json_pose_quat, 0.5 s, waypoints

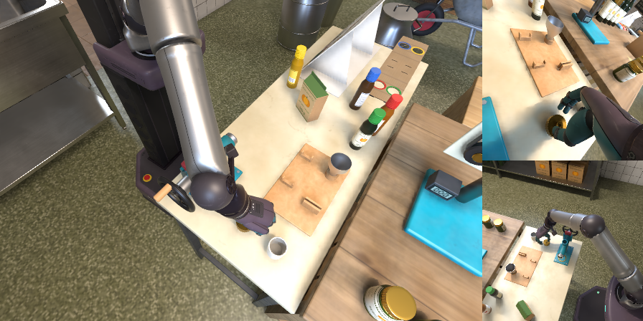R 602 -254 41, -17 -2 -99, 85 50 -16, 34, tips 15 22 124, 24 71 125, 6 71 125, -10 41 63, -22 40 57. Base. Camera 677 -454 649, -26 46 -85, 83 55 4
{"arm": {"position": [0.602, -0.254, 0.041], "rotation": [0.070, -0.500, -0.862, 0.050], "gripper": 0.034, "thumb": [0.015, 0.022, 0.124], "index": [0.024, 0.071, 0.125], "middle": [0.006, 0.071, 0.125], "ring": [-0.010, 0.041, 0.063], "little": [-0.022, 0.040, 0.057]}, "base": [0.000, 0.000, 0.000]}

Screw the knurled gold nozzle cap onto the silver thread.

{"arm": {"position": [0.602, -0.254, 0.027], "gripper": 0.041, "thumb": [0.015, 0.015, 0.124], "index": [0.024, 0.078, 0.125], "middle": [0.006, 0.078, 0.125], "ring": [-0.010, 0.041, 0.065], "little": [-0.021, 0.039, 0.059]}}
